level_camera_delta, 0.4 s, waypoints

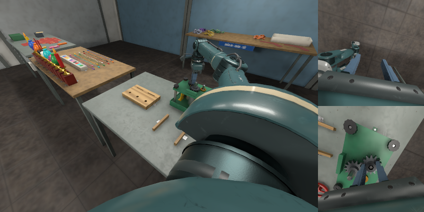R 219 392 693, 1 100 0, 8 0 100, 29. L -448 231 -215, 0 100 -1, -80 0 61, 60. Base. Head -52 41. Camera 1380, 0 66 75, 100 0 0

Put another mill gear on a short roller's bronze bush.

R499506500500500500515 L500500500 B500500500
